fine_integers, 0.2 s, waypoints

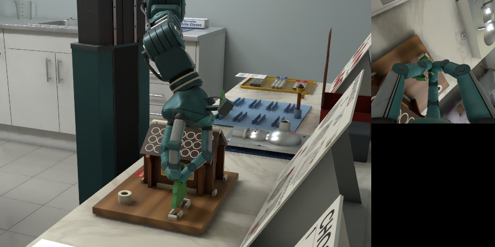R 409 -415 901, 13 -48 -87, -72 -64 25, 2, tips 0 -11 151, 5 3 149, -10 6 151. Base. Camera 858 -1068 1234, -53 80 -29, 83 56 2
40920,-41474,90090,24858,-10269,4353,210,0,-1082,15118,526,304,14921,-966,558,15107,0,0,0

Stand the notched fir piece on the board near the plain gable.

41020,-41544,88988,24800,-10124,4484,0,-100,-44,14587,225,246,14778,237,-644,14207,1,-2,-4
